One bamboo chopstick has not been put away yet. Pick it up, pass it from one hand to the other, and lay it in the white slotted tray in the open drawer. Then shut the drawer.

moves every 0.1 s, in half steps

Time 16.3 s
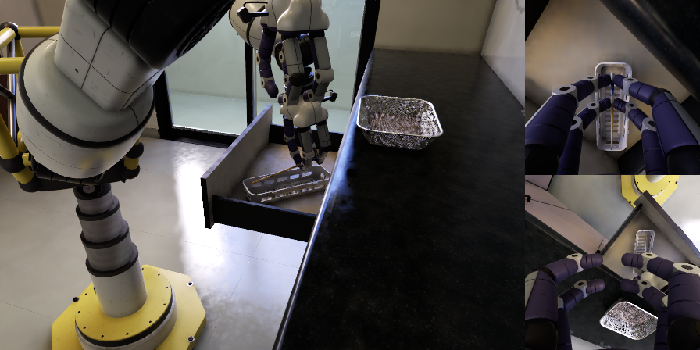C531 R518567443500600500463500593034t529470711i529529711m471530711r471470711e482501332 L539636500518598508538500408002t529513735i529486734m471487734r471513734e453512578

L501538498e507512496
L499536498498502501500e508512498
L499530498
L500526500
L500522500
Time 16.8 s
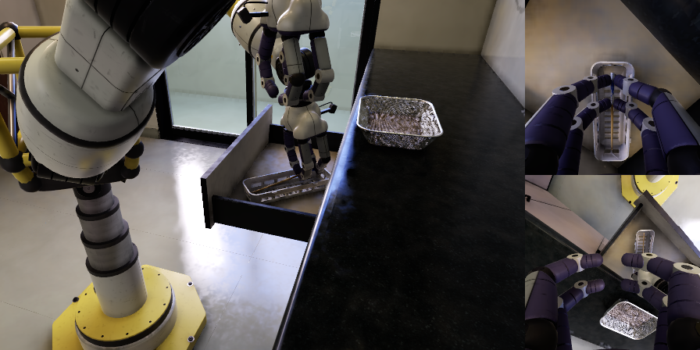C531 R518567443500600500463500593034t529470711i529529711m471530711r471470711e482501332 L540644499517598507538500407002t529513735i529486734m471487734r471513734e456516577

L500516500
L500510500
L500504500
Lt500492497i500513495m500512495r500489496
Lt500497499i500504499m500504499r500496499
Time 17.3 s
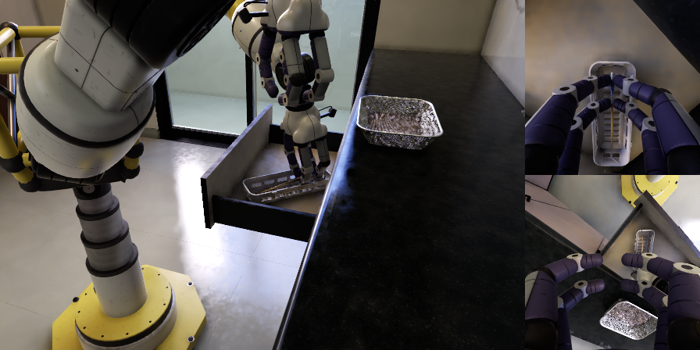C531 R518567443500600500463500593034t529470711i529529711m471530711r471470711e482501332 L540647499517598507538500407002t529513735i529486734m471487734r471513734e456517577

Lt500501500i500499500m500499500r500501500
Lt500503500i500497500m500497500r500503500
Lt500505499i500495499m500495499r500505499
hold
Lt500503500i500497500m500497500r500502500
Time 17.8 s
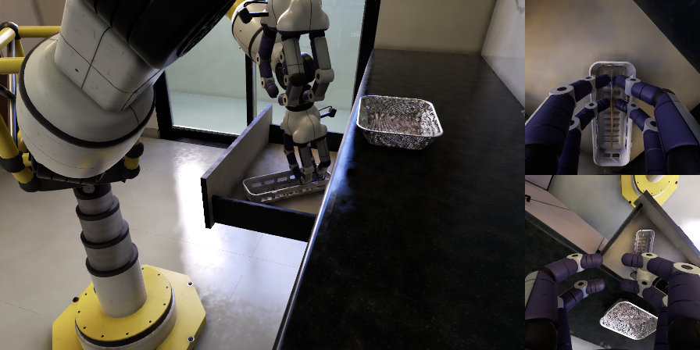C531 R518567443500600500463500593034t529470711i529529711m471530711r471470711e482501332 L540647499518598507538500407012t529519734i529482734m471482734r471518734e456517577

hold
Lr500501501
hold
hold
L500486500
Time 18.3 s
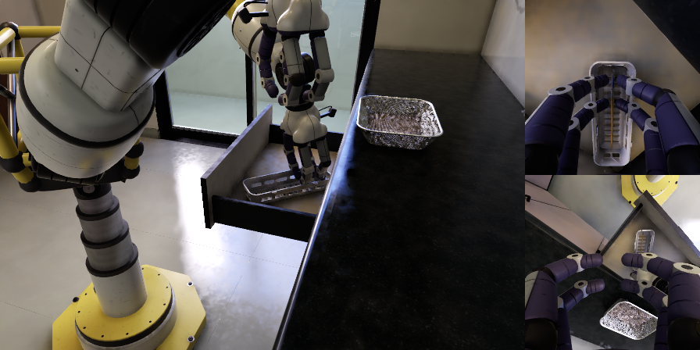C531 R518567443500600500463500593034t529470711i529529711m471530711r471470711e482501332 L540647499517598507538500407014t529520735i529480734m471481734r471519734e456517577

L500470500
L499450504
L498438509
L495432520491498496500
L492430531479498493500e463462588
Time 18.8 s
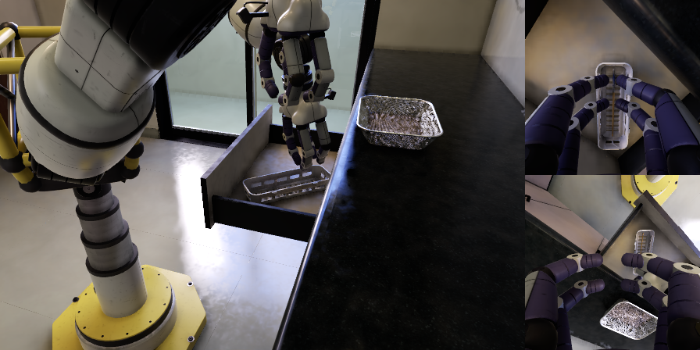C531 R519567442500600500463500593034t529470711i529529711m471530711r471470711e482501332 L539634501519598505538497407014t529520735i529480734m471481734r471520735e452511582

L491420550471498492500e449462627
L487418558468498490500e441472644
L479422566466498491500e429472645
L470432569467498493500e424482642
L460446572469498492500
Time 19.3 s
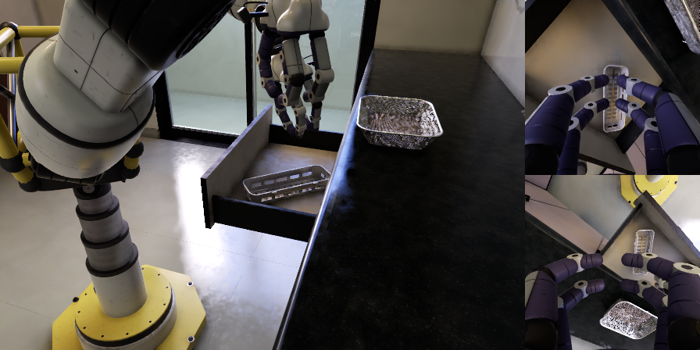C531 R518567442500600501463500593034t529470711i529529711m471530711r471470711e482501332 L534612516530592476538466414014t529520735i529480734m471481734r471520735e435501616

L448462573469498492500
L439478571469498494500
R500498500 L434486569471500494500
L429496570473500493500e404548629
L425502571474500495500e398554623
